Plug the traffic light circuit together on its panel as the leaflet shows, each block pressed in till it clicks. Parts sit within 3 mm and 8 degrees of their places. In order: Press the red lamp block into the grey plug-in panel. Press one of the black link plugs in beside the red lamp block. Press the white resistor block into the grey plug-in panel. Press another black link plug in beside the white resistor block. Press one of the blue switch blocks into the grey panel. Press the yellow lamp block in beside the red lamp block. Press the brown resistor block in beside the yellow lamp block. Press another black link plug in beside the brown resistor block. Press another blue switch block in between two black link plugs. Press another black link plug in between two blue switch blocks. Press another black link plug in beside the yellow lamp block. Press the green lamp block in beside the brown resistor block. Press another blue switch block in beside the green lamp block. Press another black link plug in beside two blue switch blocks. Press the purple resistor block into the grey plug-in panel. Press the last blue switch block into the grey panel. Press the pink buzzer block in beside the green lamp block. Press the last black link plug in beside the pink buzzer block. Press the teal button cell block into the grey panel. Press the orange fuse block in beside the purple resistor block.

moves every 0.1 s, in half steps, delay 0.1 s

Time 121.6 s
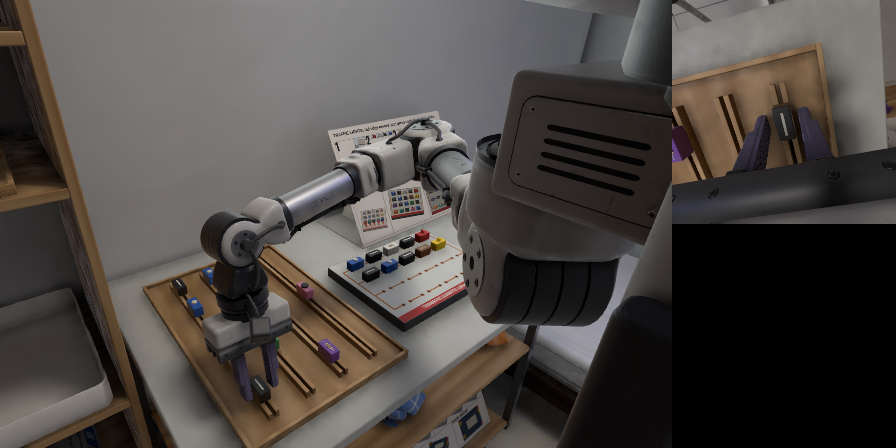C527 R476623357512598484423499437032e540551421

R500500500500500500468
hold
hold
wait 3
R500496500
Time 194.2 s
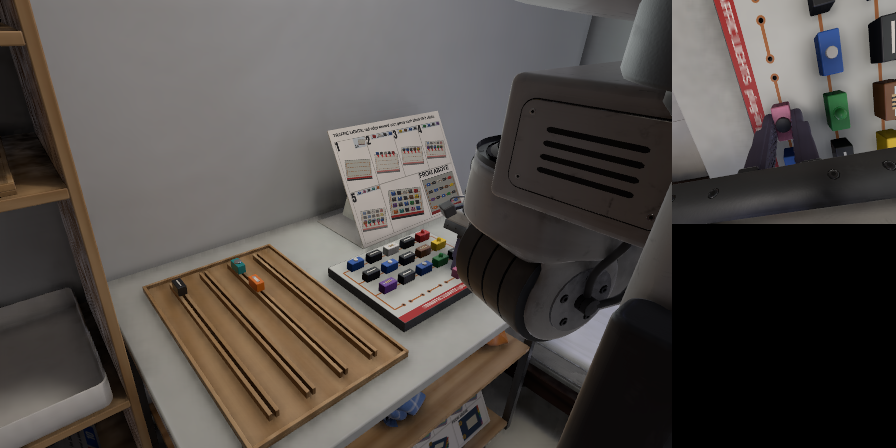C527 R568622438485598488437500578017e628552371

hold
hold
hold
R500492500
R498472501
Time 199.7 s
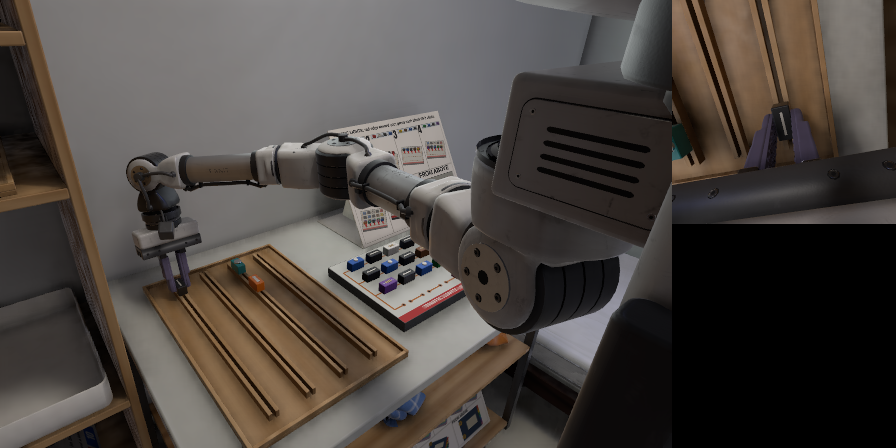C527 R424622419512598485423500436017e506556411

R502456501
R513434501500502500500
R530426502500508500500
R555436506500516500500
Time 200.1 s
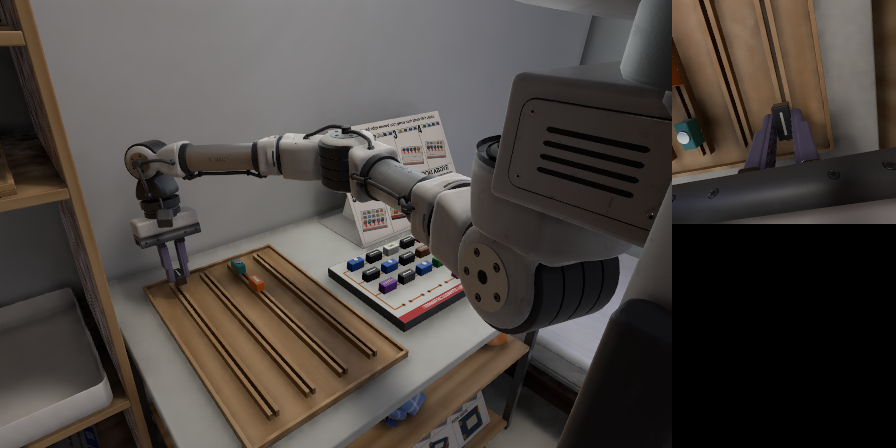C527 R425615419512598485423500436017e507552412

R578458506498524501500
R595476505498530499500
R602486508498536499500
R603490507498538499500
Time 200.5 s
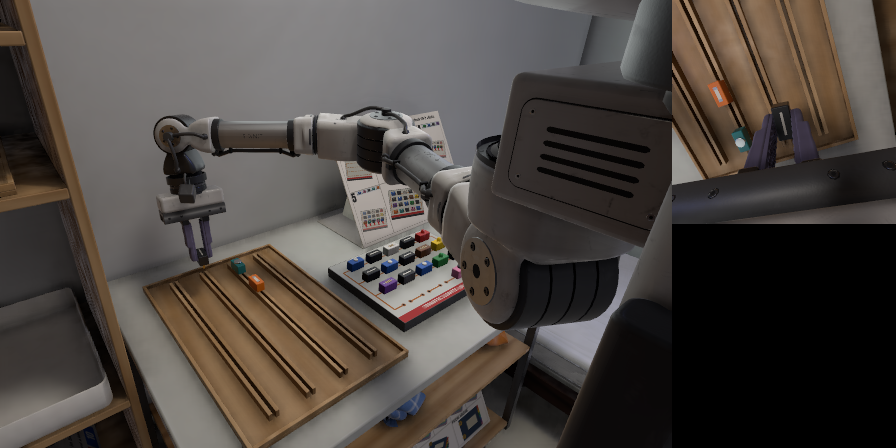C527 R440605420510598483414500449017e524546418

R603492507498538501500
R603490507500538500500
R603490507500538500500
R603492507498538499500
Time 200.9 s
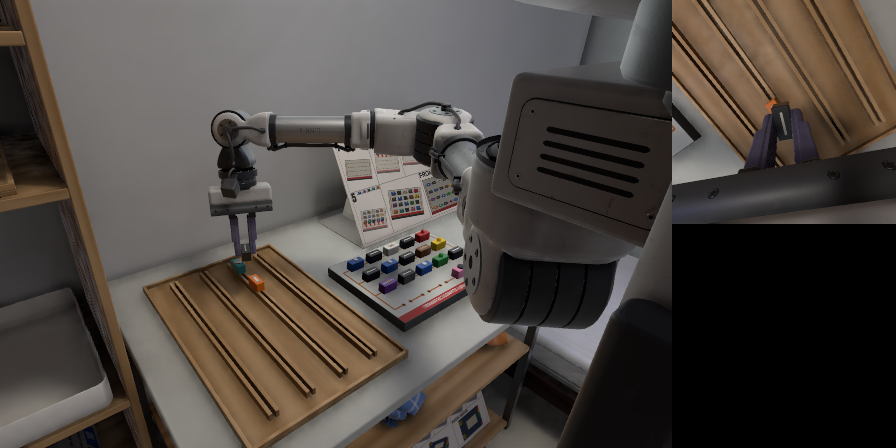C527 R461603422505598481404500474017e548545421

R603494507498538499500
R602496508498538501500
R602496508500536500500
R604496509499536498500
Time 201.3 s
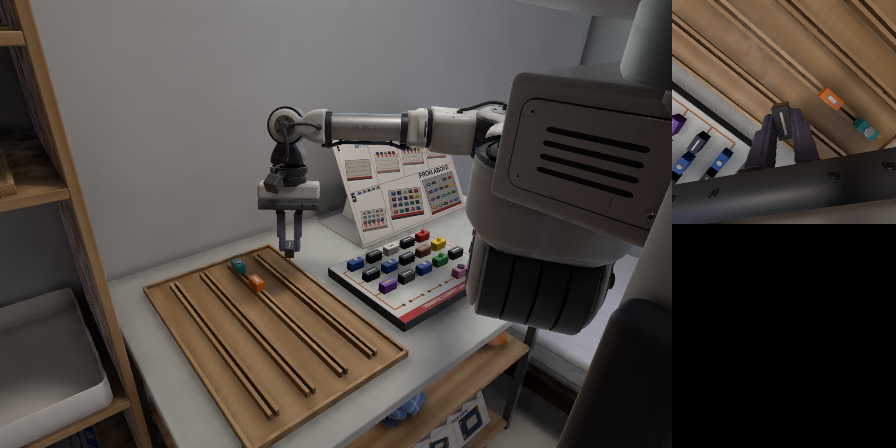C527 R482601423499598480400499500017e572543418

R602498510499538498500
R602500510498538501500
R602502508500538500500
R603504507500538500500
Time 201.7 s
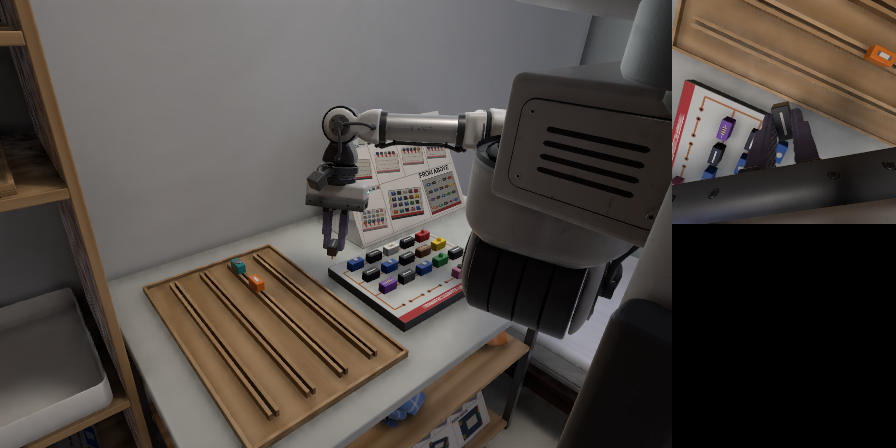C527 R503601425494598481404500527017e593543408

R604504509499536498500
R604506509498536501500
R602506510500538500500
R602506510500538500500
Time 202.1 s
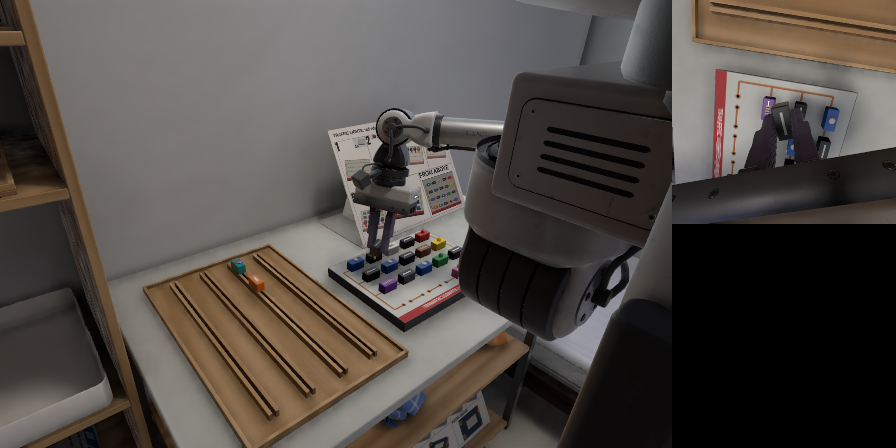C527 R525602426489598483414500551017e612543394

R602506510499536498500
R602512510499532498500
R598522509499528498500
R576542506500520500500
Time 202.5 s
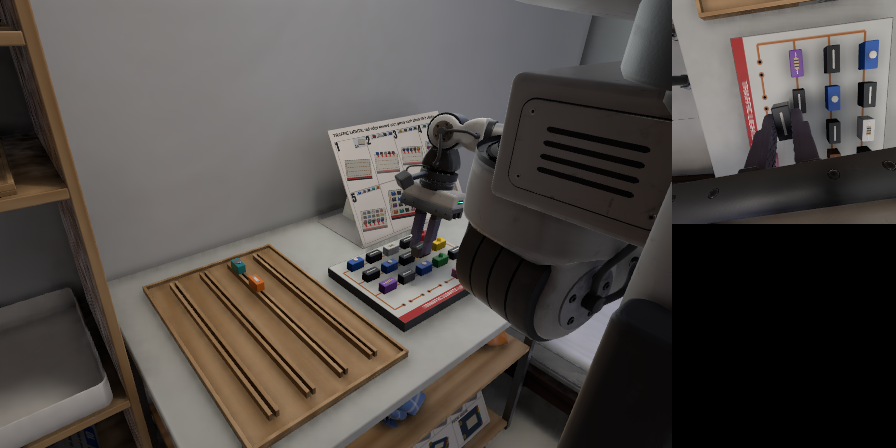C527 R546604428485598486430500572017e624544378

R551558503500510500500
R523556502
R509542502
R502522501
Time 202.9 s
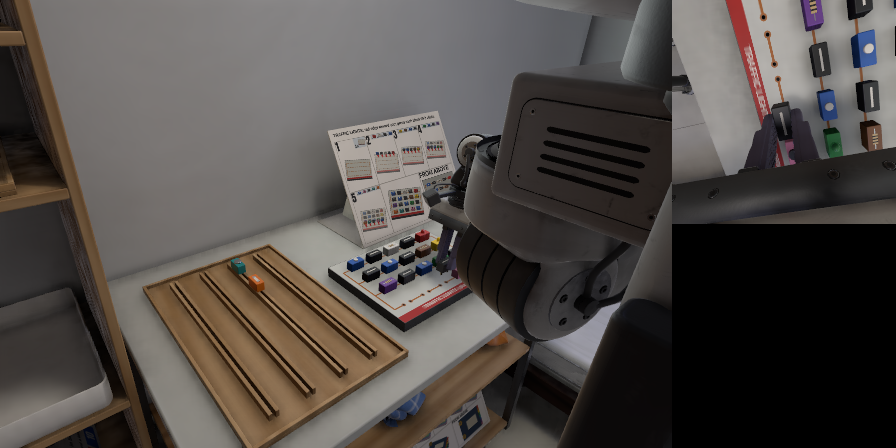C527 R558614429484598487437500578017e629549370

R500508500
hold
hold
R500502500
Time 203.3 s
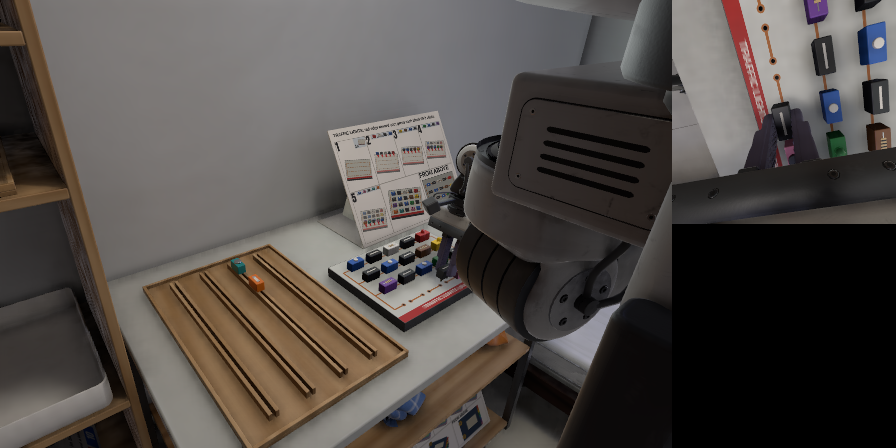C527 R558616429484598487437500578017e629550370

R500506500500502500500
R500510500
R500512500
R500512500
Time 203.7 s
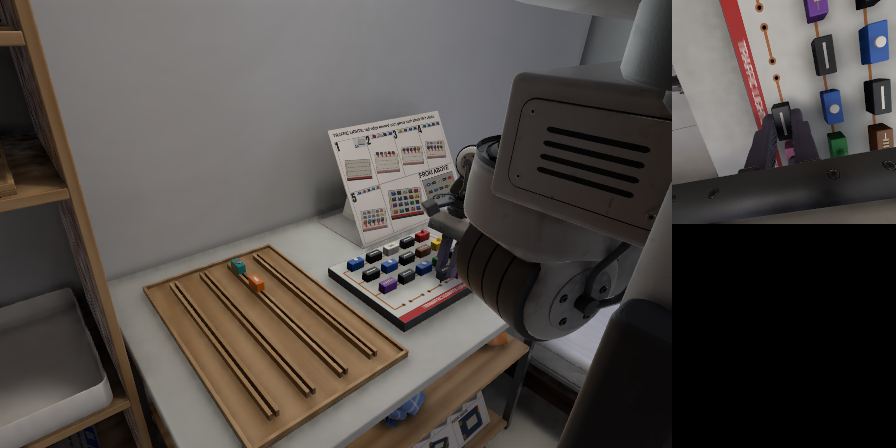C527 R558618429484598488438500578017e629550370

R500512500
R500512500
R500512500
R500512500
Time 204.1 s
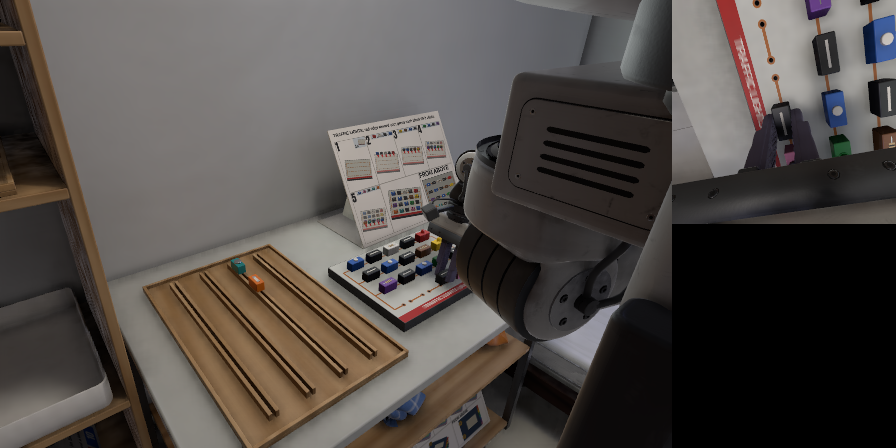C527 R558620429484598488438500578017e629552371

R500512500
R498510501
R500510500
hold
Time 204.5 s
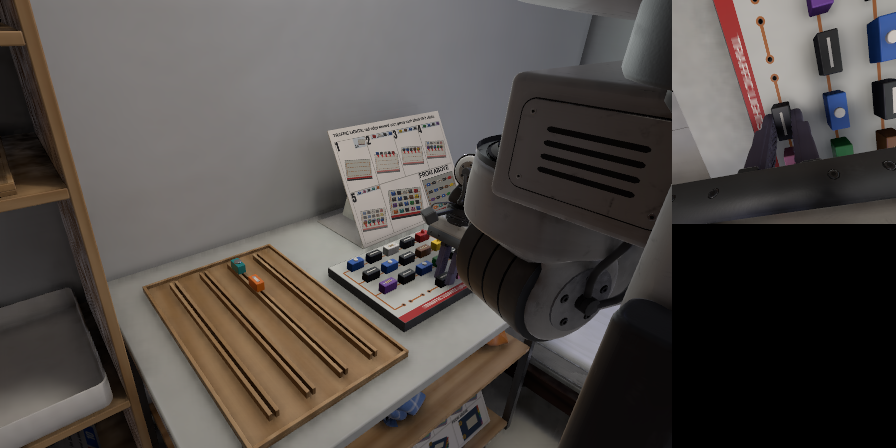C527 R558622429485598488438500578017e628552371

hold
R500502500500500500500
hold
hold
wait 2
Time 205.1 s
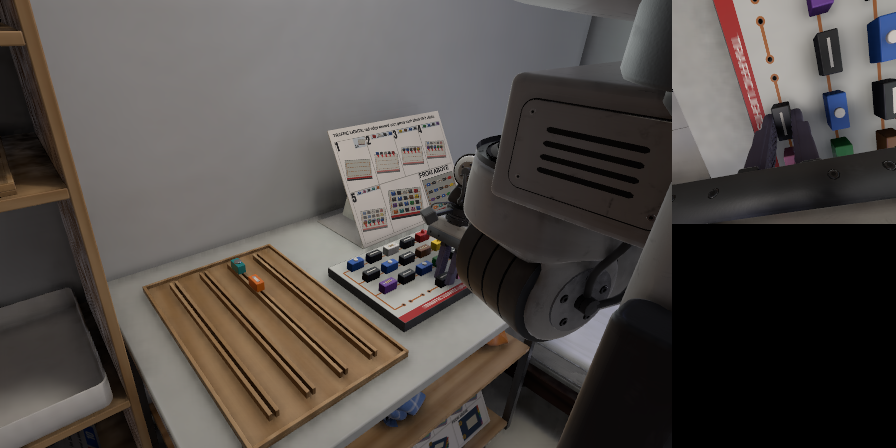C527 R558622429485598488438500578017e628552371

hold
R500502500501500502515
hold
hold
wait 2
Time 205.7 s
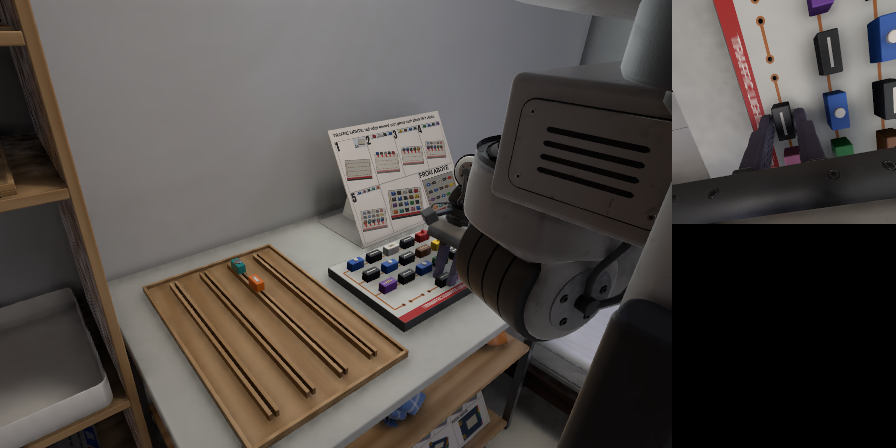C527 R558622429484598488438500578030e628552371

hold
R498490499
R498470499
R492450500500498500500
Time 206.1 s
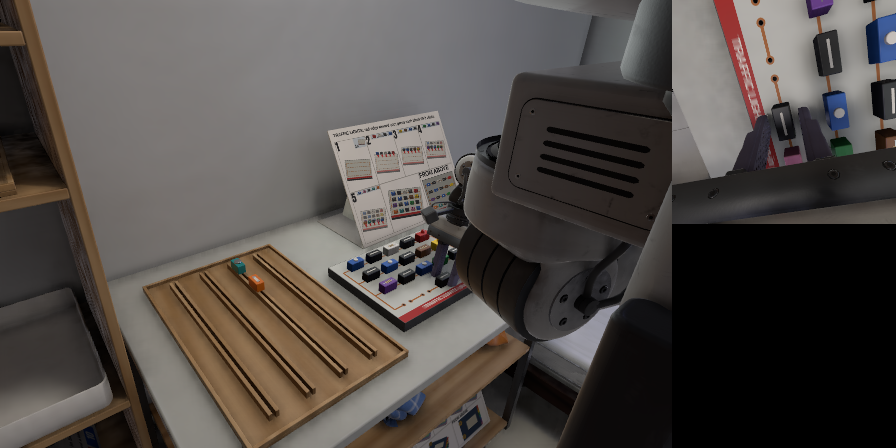C527 R558621429484598488438500578032e629552371

R476438504500494500500
R454440506500488500500
R435458505500478500500
R423478506500468500500
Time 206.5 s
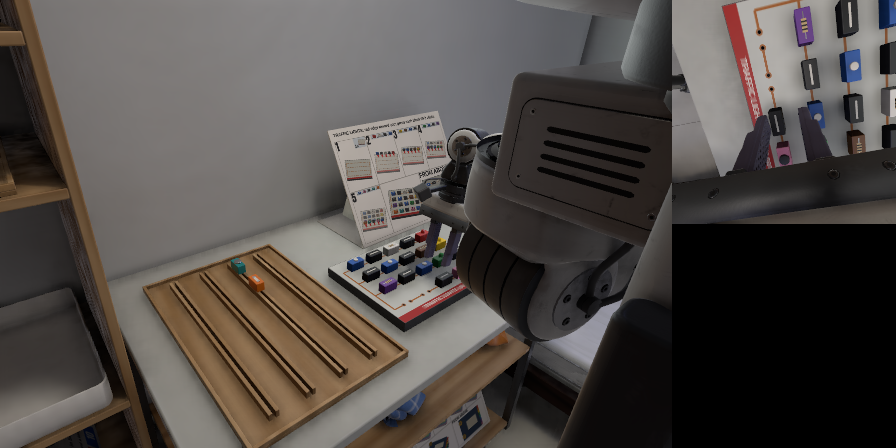C527 R551609430485598487433500574032e627547374

R419490506498464501500
R419494507500462500500
R419496506500462500500
R421496507500462500500
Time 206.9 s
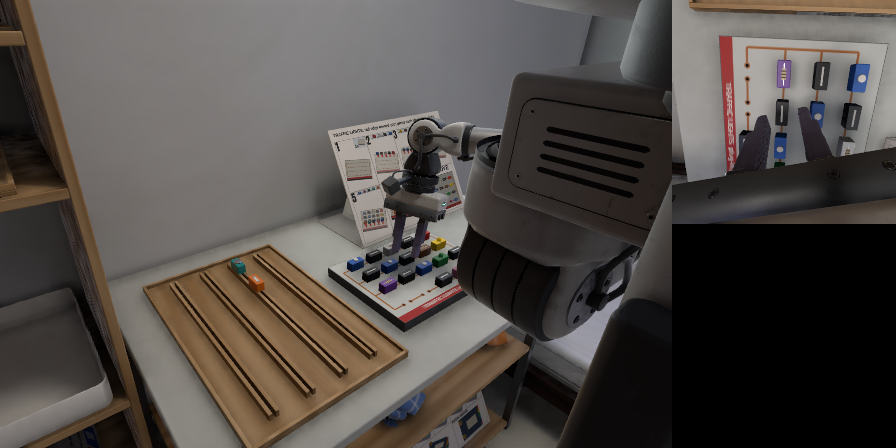C527 R535606431489598483416500555032e617545388

R421496507500464500500
R421496507500464500500
R421498505500462500500
R421500507500462500500
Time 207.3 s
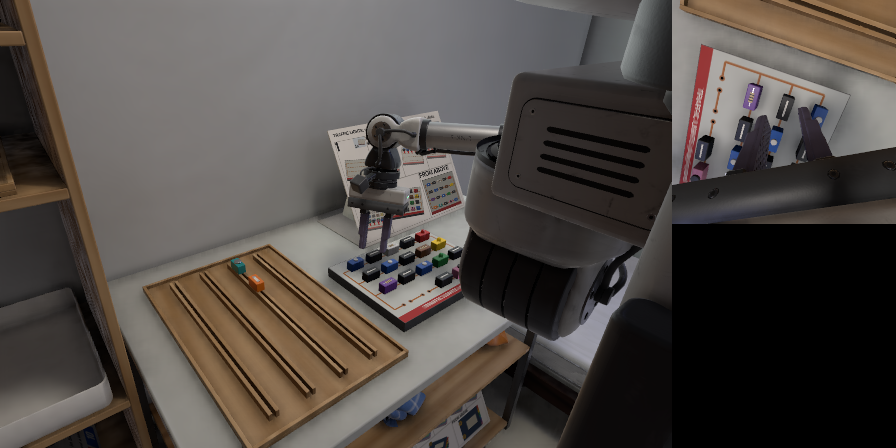C527 R518606433494598481405500531032e604545401

R421500507501462502500
R421502507501464502500
R421502507502464499500
R421504507502462499500
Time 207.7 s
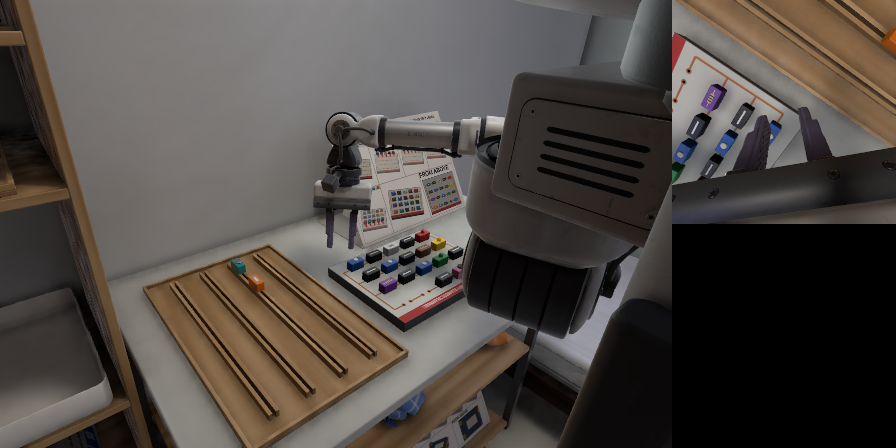C527 R502606434499598480400500504032e589546411

R421504507500462500500
R422506509500462500500
R422506509500462500500
R422508509502464499500
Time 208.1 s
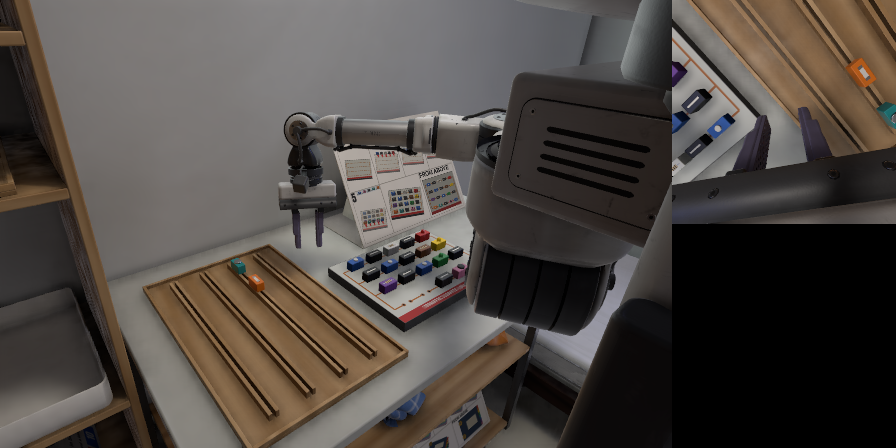C527 R486606436505598480403500477032e571546418

R421510507502464499500
R421510507501462502500
R422510509501462502500
R418512510500466500500
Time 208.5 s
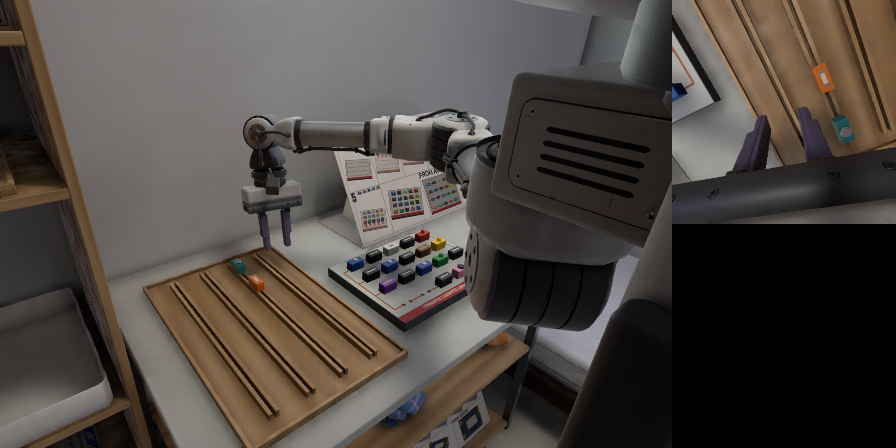C527 R469608437509598482412500452032e553548421

R407518509502472499500
R411524508502480499500
R438532507
R468532505501498502500
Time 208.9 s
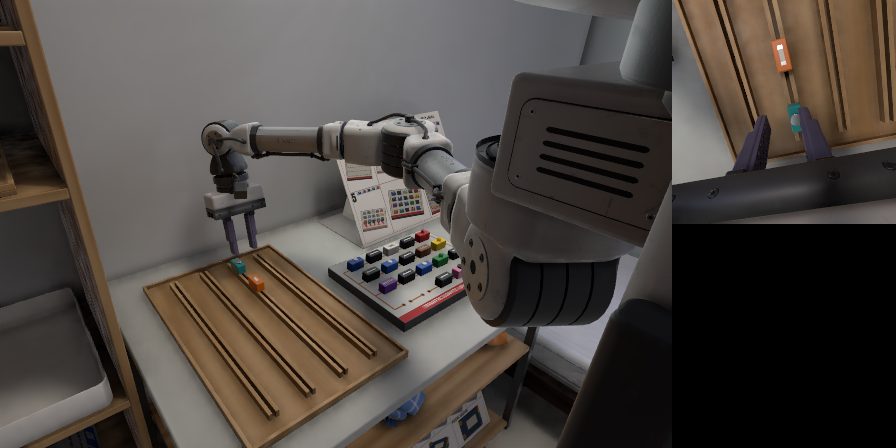C527 R451612439513598484422500437032e532550420

R488520501501500502500
hold
hold
hold
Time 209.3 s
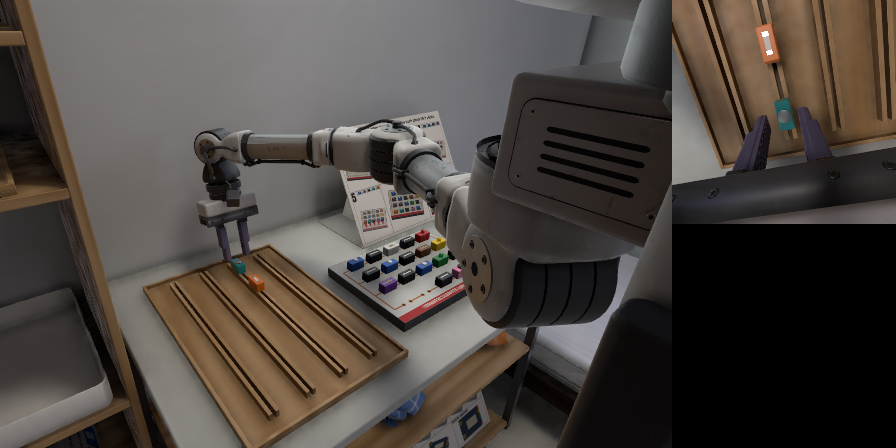C527 R449616439513598484423500437032e527552419

R500514500
R500528500
R500534500
R500526500
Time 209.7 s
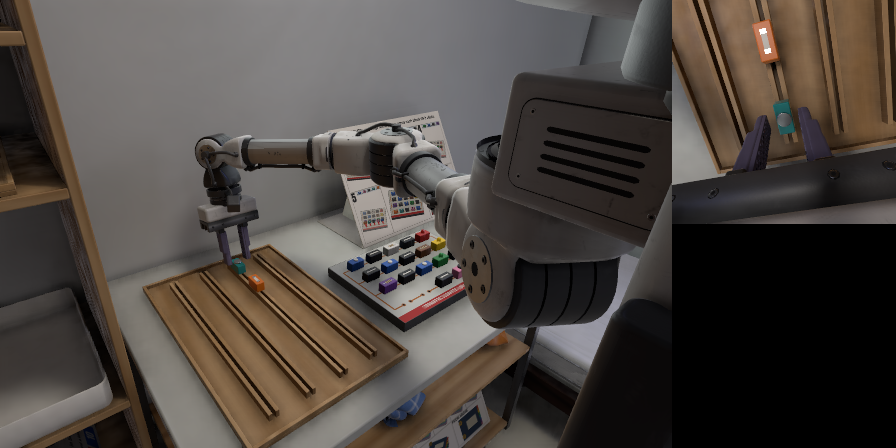C527 R449619439513598484423500437032e527553419

R500518500
R500510500
hold
R500502500
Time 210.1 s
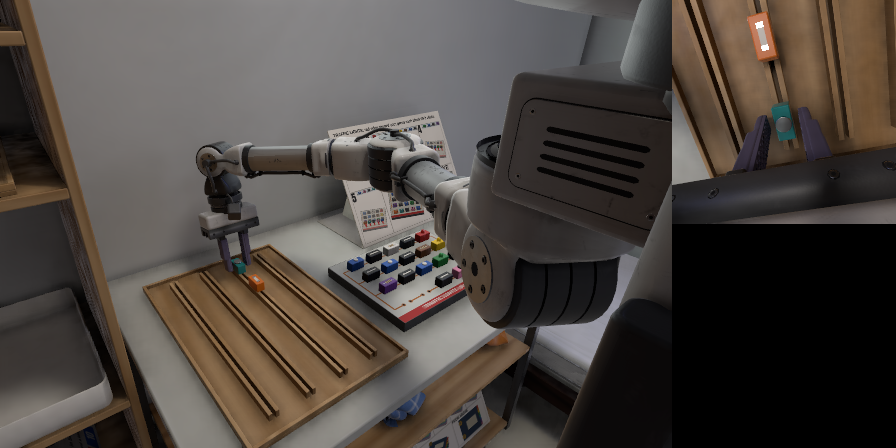C527 R449623439513598484423500437032e527555419

R500500500500500500468
hold
hold
hold
hold
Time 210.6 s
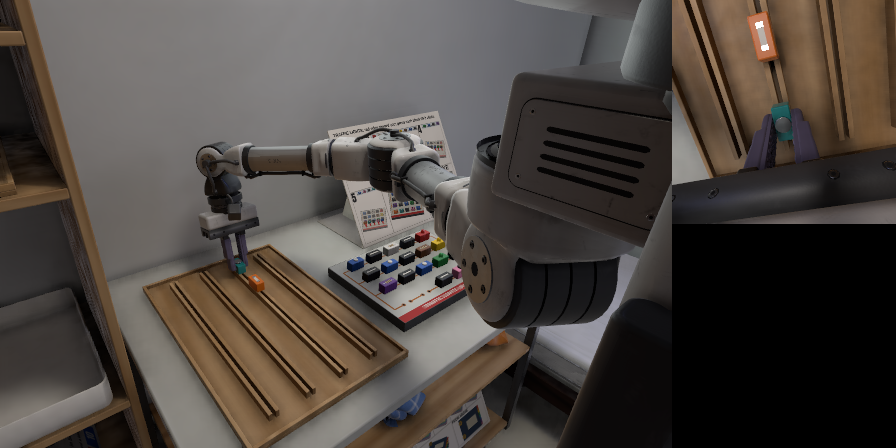C527 R449623439513598484423500437017e527555419

hold
R500488500
R500466500
R508442498500502500500
R522426496500508500500
